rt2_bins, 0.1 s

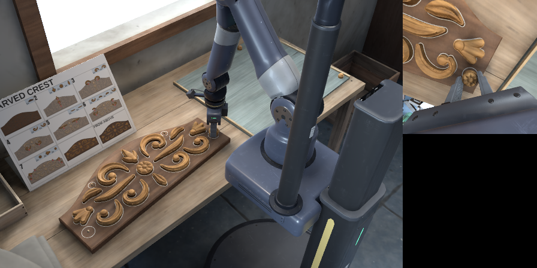R 364 16 52, 0 1 -100, 70 -71 0, 35. Base. Camera -435 801 1136, 53 -48 -70, -67 -74 0

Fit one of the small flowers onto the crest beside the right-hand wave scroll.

0 128 128 126 128 128 128 197 128 128 128
